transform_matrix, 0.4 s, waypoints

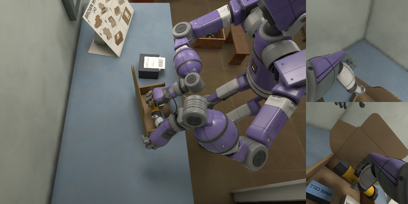R 547 77 109, 34 -12 -93, 94 4 34, 26, tips 15 23 125, 21 64 125, 4 64 125, -13 62 122. L 602 242 259, 25 -56 -79, -57 -75 35, 63, tips 15 -8 124, 21 -86 126, 4 -86 125, -13 -87 121. Base. Camera 660 484 948, -12 -44 -89, -98 19 4
right matrix: 0.004 0.941 0.338 0.547 0.991 0.040 -0.124 0.077 -0.130 0.336 -0.933 0.109; gripper: 0.026; thumb: 0.015 0.023 0.125; index: 0.021 0.064 0.125; middle: 0.004 0.064 0.125; ring: -0.013 0.062 0.122
left matrix: 0.785 -0.565 0.253 0.602 -0.357 -0.747 -0.561 0.242 0.506 0.351 -0.788 0.259; gripper: 0.063; thumb: 0.015 -0.008 0.124; index: 0.021 -0.086 0.126; middle: 0.004 -0.086 0.125; ring: -0.013 -0.087 0.121
base: 0.000 0.000 0.000

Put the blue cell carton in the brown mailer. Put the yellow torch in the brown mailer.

right matrix: 0.004 0.940 0.341 0.562 0.992 0.041 -0.123 0.078 -0.129 0.338 -0.932 0.047; gripper: 0.011; thumb: 0.015 0.045 0.119; index: 0.021 0.055 0.122; middle: 0.005 0.058 0.123; ring: -0.012 0.058 0.121
left matrix: 0.785 -0.566 0.254 0.602 -0.357 -0.747 -0.561 0.243 0.507 0.350 -0.788 0.260; index: 0.021 -0.085 0.125; ring: -0.013 -0.086 0.121
